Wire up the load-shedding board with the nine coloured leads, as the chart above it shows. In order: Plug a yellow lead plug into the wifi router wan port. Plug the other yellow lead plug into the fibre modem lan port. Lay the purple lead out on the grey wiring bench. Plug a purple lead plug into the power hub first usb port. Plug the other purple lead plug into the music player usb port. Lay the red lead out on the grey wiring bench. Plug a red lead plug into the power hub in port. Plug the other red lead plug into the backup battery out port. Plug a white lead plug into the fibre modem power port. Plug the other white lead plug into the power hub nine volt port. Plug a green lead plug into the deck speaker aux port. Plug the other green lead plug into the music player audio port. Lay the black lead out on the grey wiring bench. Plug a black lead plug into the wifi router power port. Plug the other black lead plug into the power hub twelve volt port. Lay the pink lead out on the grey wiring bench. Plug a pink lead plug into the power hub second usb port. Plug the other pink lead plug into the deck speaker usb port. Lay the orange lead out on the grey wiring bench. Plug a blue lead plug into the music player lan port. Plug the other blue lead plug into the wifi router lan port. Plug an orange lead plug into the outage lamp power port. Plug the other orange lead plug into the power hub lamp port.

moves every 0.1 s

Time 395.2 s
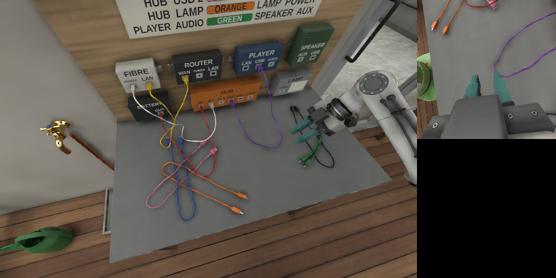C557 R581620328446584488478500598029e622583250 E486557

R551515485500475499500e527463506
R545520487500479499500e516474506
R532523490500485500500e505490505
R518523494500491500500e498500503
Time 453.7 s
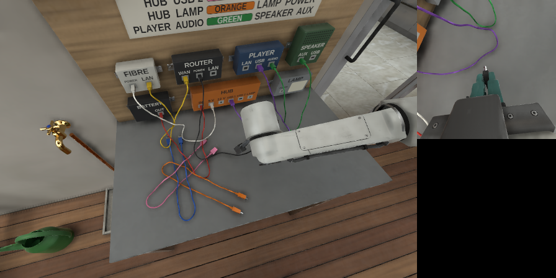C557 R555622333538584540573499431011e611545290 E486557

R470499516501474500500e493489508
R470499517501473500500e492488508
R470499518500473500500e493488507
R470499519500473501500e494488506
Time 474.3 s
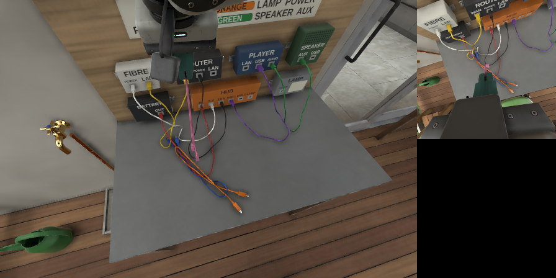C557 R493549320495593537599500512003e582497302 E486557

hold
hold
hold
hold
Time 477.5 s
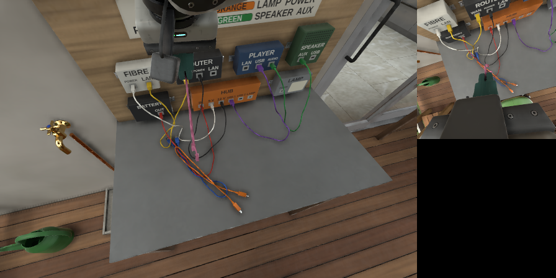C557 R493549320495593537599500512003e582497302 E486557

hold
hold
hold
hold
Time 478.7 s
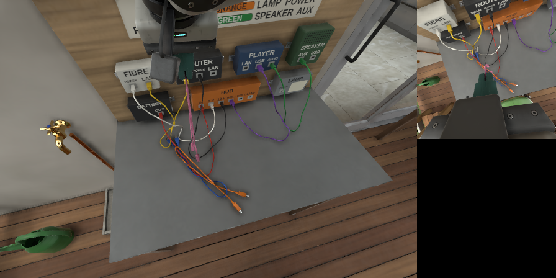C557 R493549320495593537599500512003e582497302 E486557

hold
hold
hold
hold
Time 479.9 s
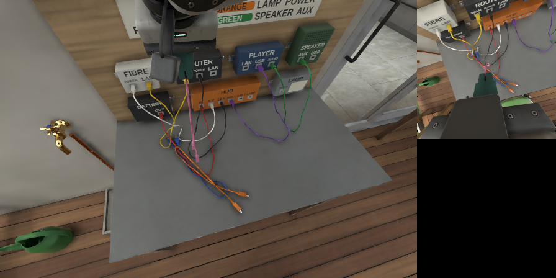C557 R493549320495593537599500512003e582497302 E486557

hold
hold
hold
hold
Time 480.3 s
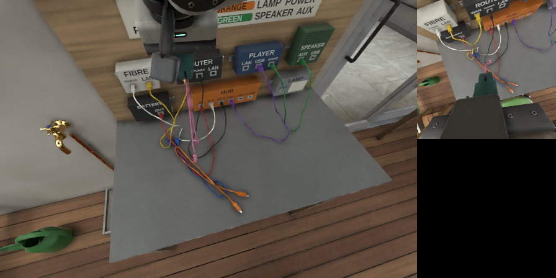C557 R493549320495593537599500512003e582497302 E486557

hold
hold
hold
hold
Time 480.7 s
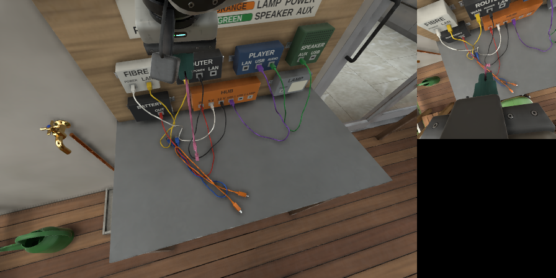C557 R493549320495593537599500512003e582497302 E486557

hold
hold
hold
hold
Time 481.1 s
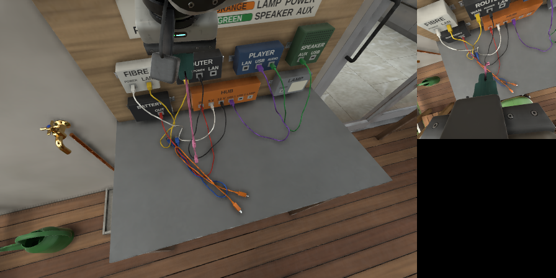C557 R493549320495593537599500512003e582497302 E486557

hold
R503499500
R506497499
R511495499
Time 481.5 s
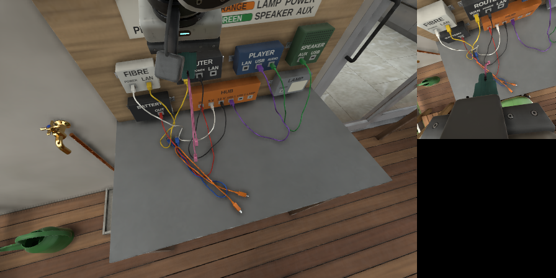C557 R495548320495593537599500512003e583497301 E486557

R516494499
R522493499
R527493498500499500500
R534493497
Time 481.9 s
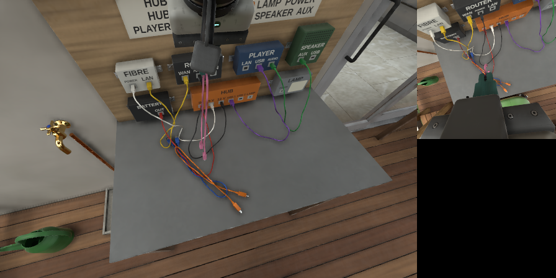C557 R503546320495593537599501513003e592497298 E486557

R540494497500499499500e539499481
R546493497e544500476
R550493497500499500500e548505471
R554496497e549510467
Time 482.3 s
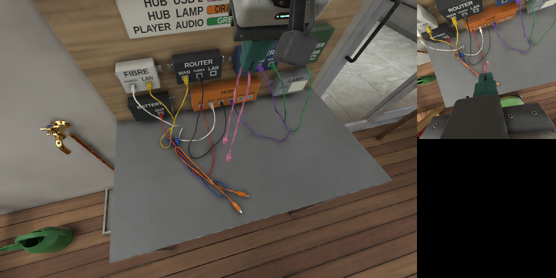C557 R525543318494593537599500515003e610498288 E486557

R555500497500499500500e548515464
R552507497e544517463
R546512497499499499500e538520466
R534512498499499499500
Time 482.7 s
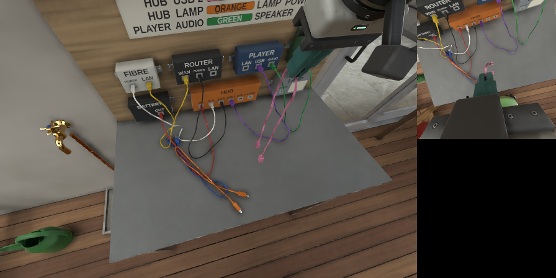C557 R545546317494593537599500516003e629505273 E486557

R523510499
R516509500
R515508501
R515507501500499500500e506538498
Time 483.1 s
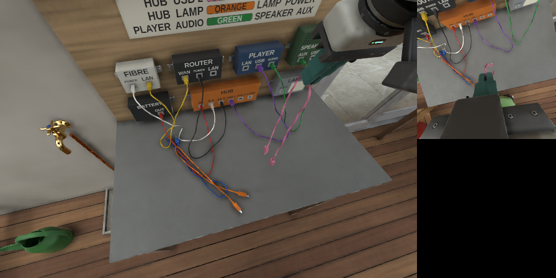C557 R553550317494593537599500516003e635511267 E486557

R513506501e495575513
R511506502e479596523
R511508501499500499500e473585519
R511510500e483551506
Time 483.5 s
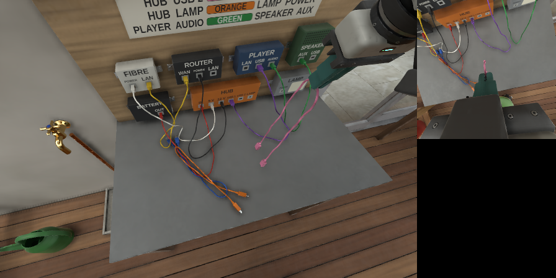C557 R557552317493593536598501518003e630544272 E486557

R511509500e496522496
R511507500
R510506501
R509506501
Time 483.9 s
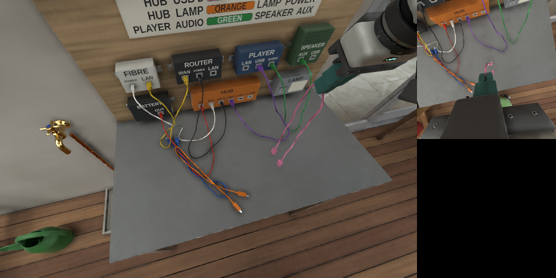C557 R562556318494593536598500518003e629551270 E486557

R511509501499500500500e509502486
R522518503498499500500e521495471
R534528505498499500500e529490457
R540535507498499500500e529487452
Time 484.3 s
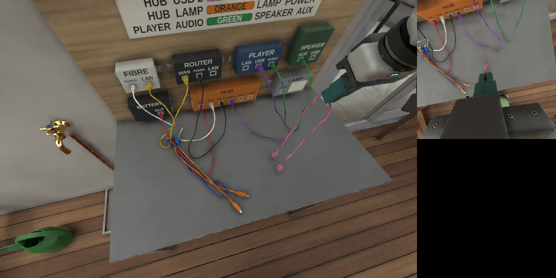C557 R572565319494594533598500519003e637550258 E486557

R541537509497499499500e525484456
R543538510497499499500e516495463
R545538511496499499500e508507472
R546538512496499499500e503515478
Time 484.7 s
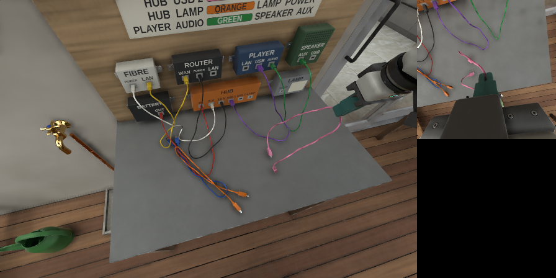C557 R591581324494596527598500520003e644548243 E486557

R546539512496499499500e501514483
R545541511496499499500
R543542511496499498500
R540545510496499498500e494519496
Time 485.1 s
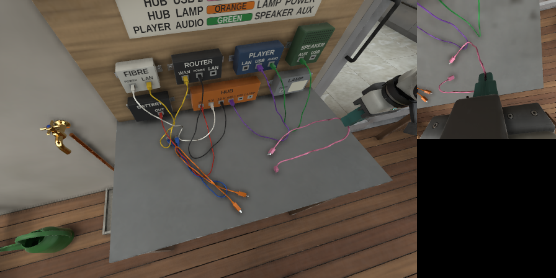C557 R608597328495597522598500522003e644554237 E486557

R536548509496499499500e492521500
R531550508496499499500
R527551507496499498500
R522549506497499498500
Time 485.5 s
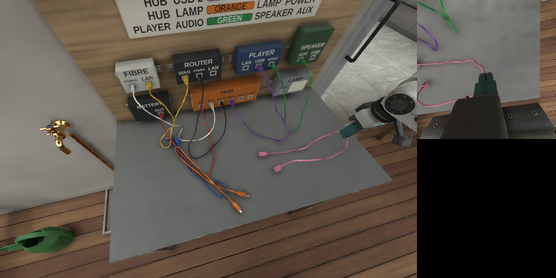C557 R623620332496599515597500524003e640562238 E486557

R519546506497499499500
R516540505498500499500e492510509
R512536503498500499500
R509531503
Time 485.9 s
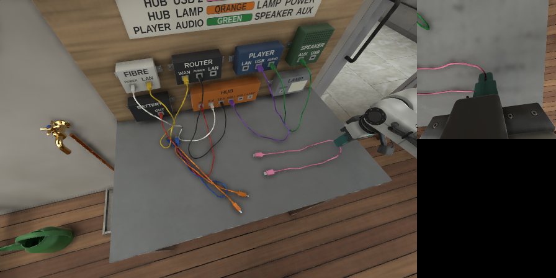C557 R629637333497599512597500524003e637567241 E486557

R506527502499500499500
R503522501499500500500
R502518501499500500515
R501511500
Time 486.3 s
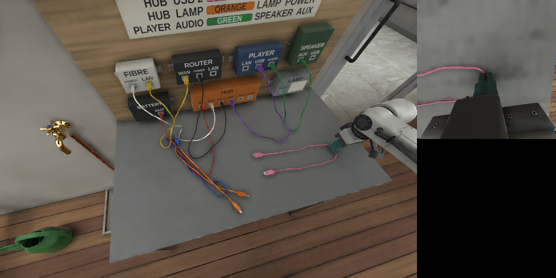C557 R631647334497599510597500524003e634571243 E486557

hold
hold
hold
hold
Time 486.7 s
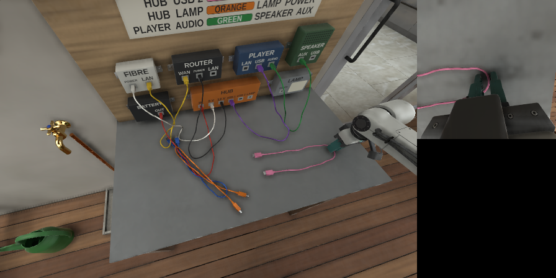C557 R631647334497599510597500524018e634572243 E486557

R500498500500500500522
R500494500
R500488500500500500518
R500483500
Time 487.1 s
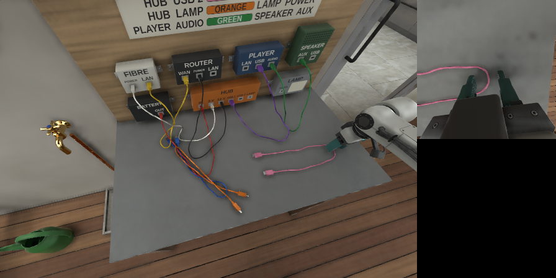C557 R631644334497599510597500524044e634571243 E486557

R500479500e507488499
R500473500
R500469500
R500479500
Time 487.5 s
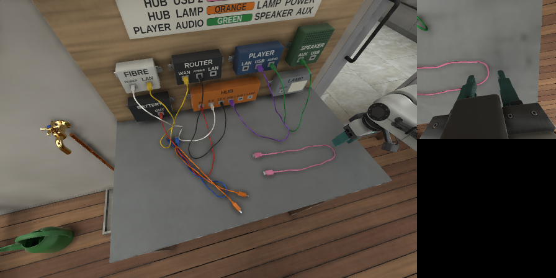C557 R631633334497599510597500524045e637566242 E486557

R500492500
hold
hold
R484497499500500500488
R467494497500499500500
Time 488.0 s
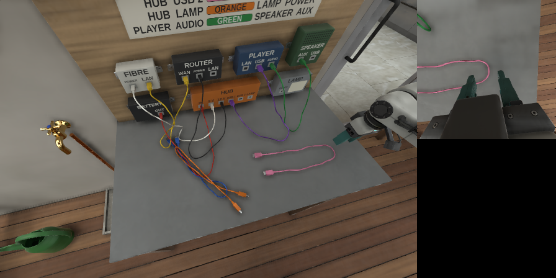C557 R629631334497599510597500524045e637566242 E486557

R453492495501495500500e499504499
R450492495503491501500e499503499
R451492495505483502500
R456493496507477504500
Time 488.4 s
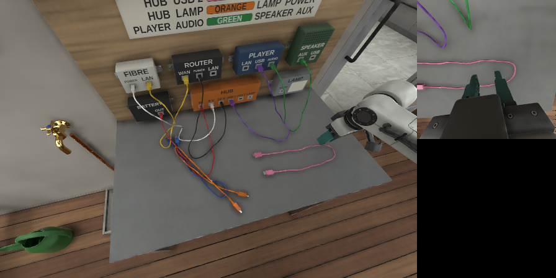C557 R611628332496599513594500533033e637567242 E486557

R461495496507474504500
R464496497507474505500
R466496497506474506500
R468496497506474507500
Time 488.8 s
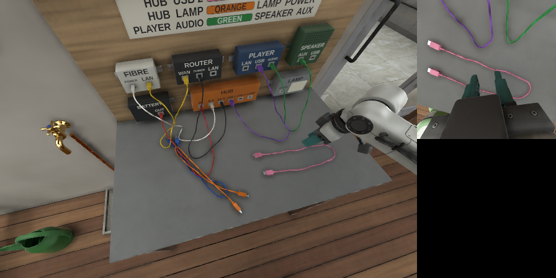C557 R593626331482596519572500569033e637569240 E486557

R468496497505474507500e501496503
R468497496505474507500e501496506
R468498497504474507500
R468498497503475508500
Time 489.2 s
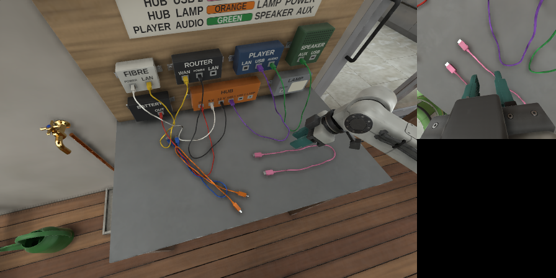C557 R580625329465593516541500591033e637567242 E486557

R467498497502475509500
R465500496502474509500
R462503497501474508500
R461507496500476508500
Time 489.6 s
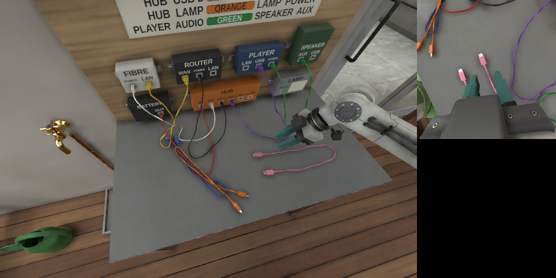C557 R565625328451587502505500600033e633568250 E486557

R468513497500482506500e486505521
R479516498500489504500
R490511499
hold
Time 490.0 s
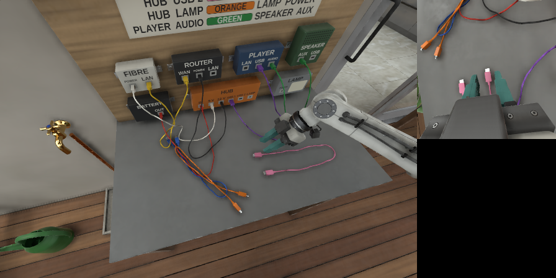C557 R555631327446584492486500599033e628570257 E486557

hold
hold
R500510499
R500520499500501500500
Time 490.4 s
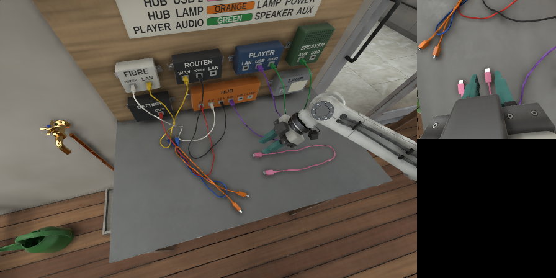C557 R555633327446584492487500599033e628571257 E486557

R500526499500502500500
R500527499
R500524499
R500518500500501500500
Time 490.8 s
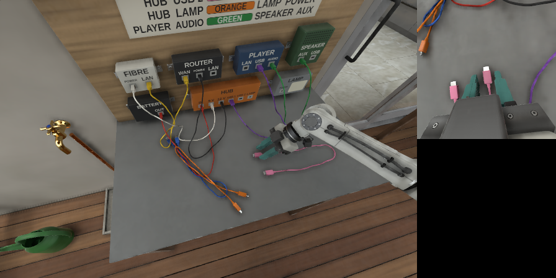C557 R555644327446584493488500599033e625577255 E486557

R500510500
hold
hold
R500500500500500499467
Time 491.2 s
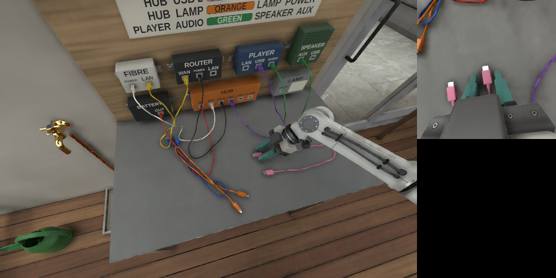C557 R555646327446584494489500599033e624578255 E486557

hold
hold
R500499500
hold
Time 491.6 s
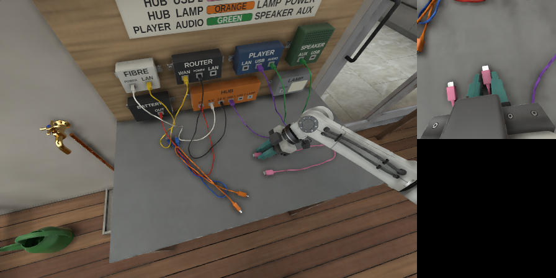C557 R555646327446584494489501599021e624578255 E486557

hold
hold
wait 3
R500485500
R500469502500502500500e510487500
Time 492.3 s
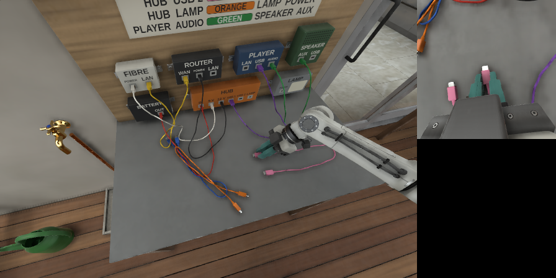C557 R555644327446584494489501599016e624577255 E486557

R500461505500511500500e513487494
R499462509500520501500e512492488
R498466513500525501500e507499487
R497472517500526500500e502503491
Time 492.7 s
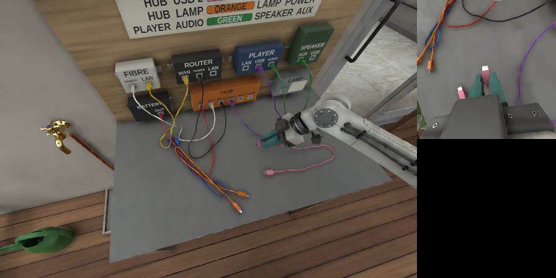C557 R554628330446584507513500599016e629573252 E486557

R496481520500526500500e497507497
R496487524500526500500
R495493526500526500500
R495496526500526500500
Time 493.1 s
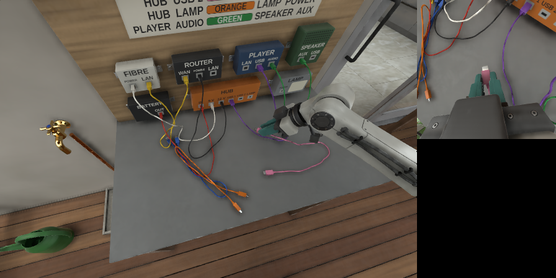C557 R553622340453584526549501587016e626577252 E486557

R495498526501526500500
R495499527501526500500
R494500527500526499500
R494500528500526499500
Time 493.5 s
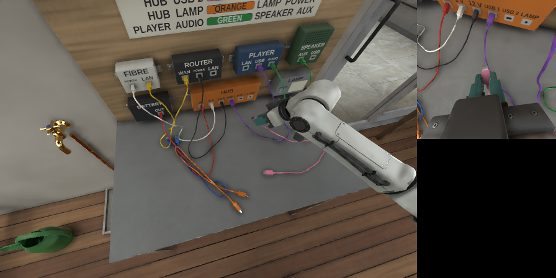C557 R551621351466584542578500563016e617584256 E486557

R493499530500526500500
R492500533500525500500e472505525
R491501539500522499500e472498532
R490503544501517499500e471492535
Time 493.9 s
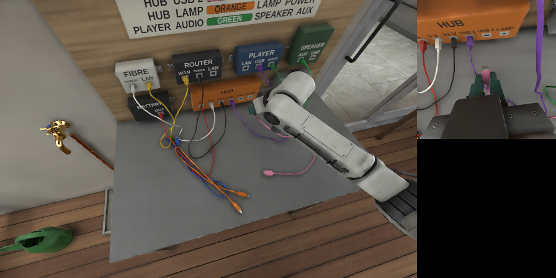C557 R548621363480584550593501536016e606586267 E486557

R489510543501509500500e473490532
R490517539501503500500e476490527
R494522527
R497521515
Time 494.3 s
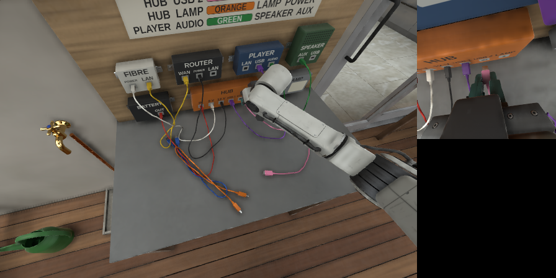C557 R544627380487584552597500524016e596583278 E486557

R499514506
hold
hold
hold
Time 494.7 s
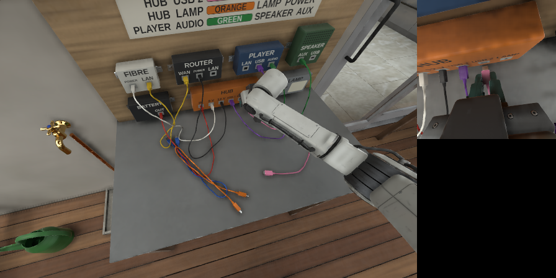C557 R543631383487584553597500524016e594584278 E486557

R499500502
R498500505
R498499507
R498499507
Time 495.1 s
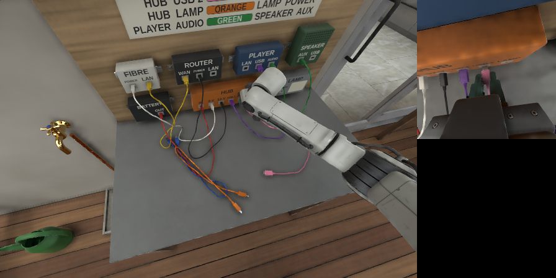C557 R543631385487584552597500524016e593583280 E486557

R498499506
R499500507
R498500508
R498500509
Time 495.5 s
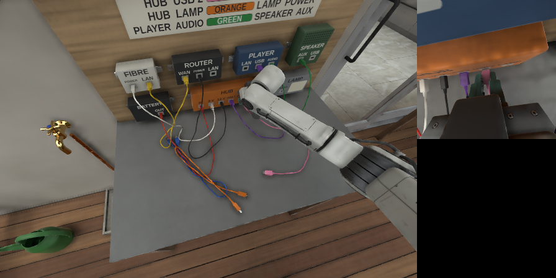C557 R542631386487585552597500524016e592582282 E486557

R498500511
R498500510501500500500
hold
hold
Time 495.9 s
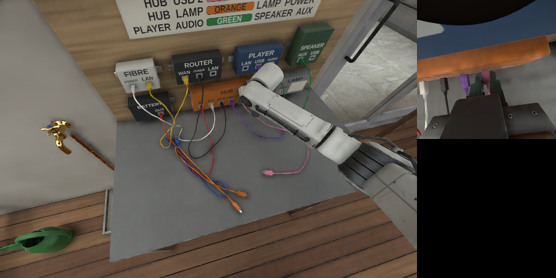C557 R542632387488586550597500524016e591580284 E486557

hold
R499499504
R500499500
R501499499
hold
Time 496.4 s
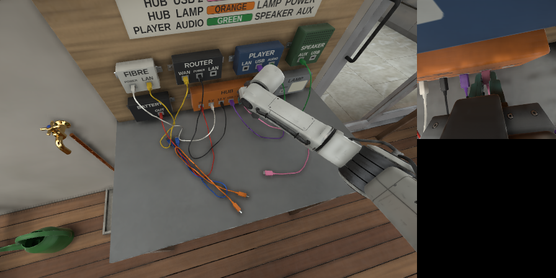C557 R542632387487585552597500524016e591582282 E486557

hold
R500499500500500500515
hold
hold
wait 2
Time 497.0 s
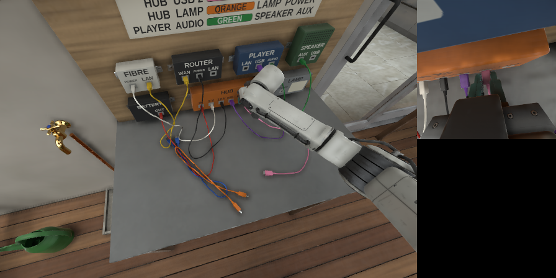C557 R542632387487585552597500524022e591582282 E486557

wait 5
R500500499
hold
hold
R500500500
hold
hold
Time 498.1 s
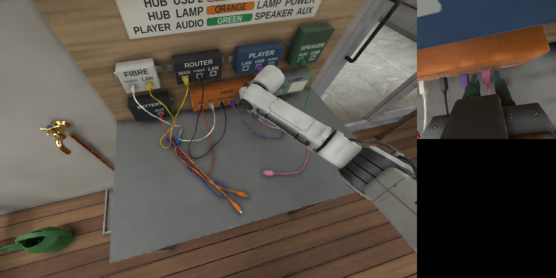C557 R542632387487584552597500524031e591582282 E486557

R502489491500500500503e511499496
R505477481
R508471471500498500500
R509473463500495500500
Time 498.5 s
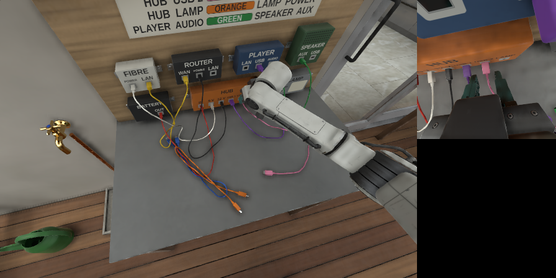C557 R544625382487584552597500524034e598582278 E486557

R511478456500489500500e532506470
R512484452500483500500e535503466
R512490452500478500500e535500464
R511495452499475500500e533498464
